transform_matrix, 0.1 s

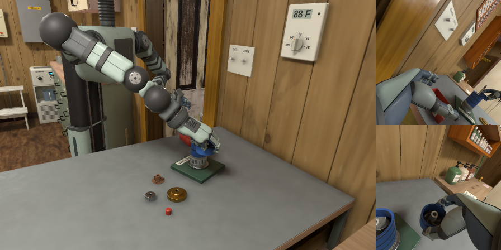R 601 -340 146, 11 49 -87, 98 -21 1, 51, tips 12 8 105, 20 72 105, 5 72 105, -8 35 48. L 369 60 133, 40 -92 -3, -92 -40 -1, 80, tips 12 7 104, 18 -86 105, 3 -85 105, -10 -86 102. Base. Camera 752 -984 470, -28 88 -37, 95 32 4
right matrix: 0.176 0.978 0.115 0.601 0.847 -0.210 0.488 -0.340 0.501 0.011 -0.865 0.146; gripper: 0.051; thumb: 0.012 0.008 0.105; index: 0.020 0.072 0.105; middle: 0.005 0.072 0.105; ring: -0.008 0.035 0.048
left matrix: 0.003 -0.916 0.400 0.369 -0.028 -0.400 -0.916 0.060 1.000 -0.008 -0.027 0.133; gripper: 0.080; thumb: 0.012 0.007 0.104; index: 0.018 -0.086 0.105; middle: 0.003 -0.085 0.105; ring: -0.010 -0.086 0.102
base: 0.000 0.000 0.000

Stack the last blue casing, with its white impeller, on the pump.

right matrix: 0.073 0.996 0.051 0.582 0.866 -0.089 0.492 -0.317 0.495 0.008 -0.869 0.191; gripper: 0.037; thumb: 0.013 0.025 0.103; index: 0.019 0.063 0.105; middle: 0.005 0.063 0.104
left matrix: 0.003 -0.916 0.401 0.369 -0.028 -0.401 -0.916 0.060 1.000 -0.009 -0.027 0.133; gripper: 0.079; thumb: 0.013 0.007 0.105; index: 0.018 -0.085 0.106; middle: 0.003 -0.086 0.105
